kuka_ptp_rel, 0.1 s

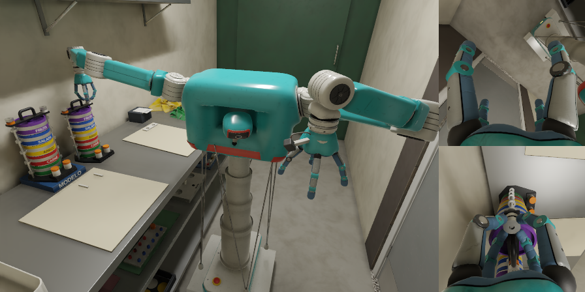R joints 91 88 106 57 -109 -91 -167, -21 -818 297, 2 0 -100, 75 66 2, 24, tips 0 -19 123, 19 0 124, 0 19 123, -18 0 123. L joints 79 69 -48 110 -75 108 -28, 407 278 340, 0 0 -100, 0 -100 0, 126, tips 0 73 123, 73 0 123, 0 -73 123, -73 0 123. Torso joints 478. Base. Camera 959 226 696, -83 -28 -47, -32 95 0

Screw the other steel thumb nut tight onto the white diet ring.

R: PTP_REL {A1 -0.21, A2 -0.15, A3 0.15, A4 0.23, A5 0.09, A6 0.13, A7 1.35}
R: GRIP(7.3)
R: SET_thumb({thumb_x 0.0, thumb_y -2.2, thumb_z 1.1})
R: SET_index({index_x 3.7, index_y 0.0, index_z 1.8})
R: SET_middle({middle_x 0.0, middle_y 2.6, middle_z 1.8})
R: SET_ring({ring_x -2.6, ring_y 0.0, ring_z 1.8})
